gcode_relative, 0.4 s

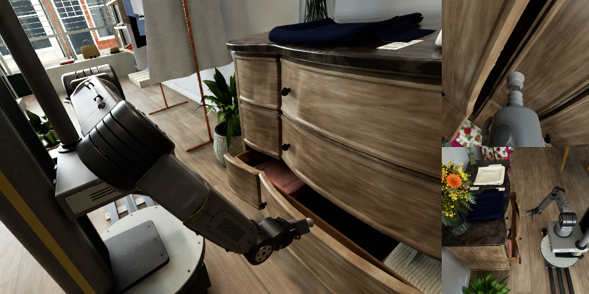R 416 -368 239, 93 0 -36, 25 71 66, 40. Base. Camera 51 -659 768, 38 77 -51, 85 -51 -14

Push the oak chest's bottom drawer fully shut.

G91 G1 X-26.5 Y-0.1 Z-85.0 A0.3 B3.7 C0.1 S40.0
